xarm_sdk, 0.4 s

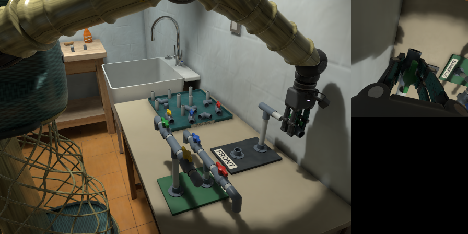R 911 -473 196, 0 3 -100, -100 0 0, 33. Base. Camera 278 -1031 653, 30 82 -48, 94 -35 -2
arm.set_servo_cartesian([910.7, -473.1, 195.8, 180.0, 2.0, -89.9])
arm.set_gripper_position(248)
base.move(0.0, 0.0, 0.0)

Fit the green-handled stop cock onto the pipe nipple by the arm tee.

arm.set_servo_cartesian([908.6, -455.2, 204.0, 180.0, 2.0, -89.5])
arm.set_gripper_position(174)
